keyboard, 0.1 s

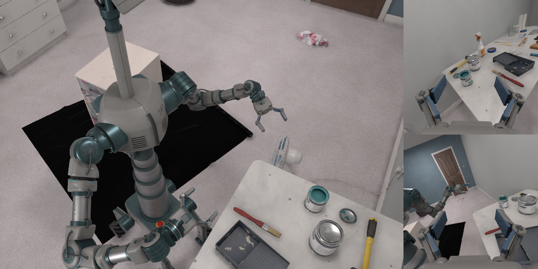R 2 996 532, 67 7 74, 69 30 -66, 96. L 305 1100 946, 39 16 -91, -90 29 -34, 96. Base. Camera 1399, -1 77 63, 100 1 0

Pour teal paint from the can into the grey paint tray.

L> d13 f15 s11 i1 j1
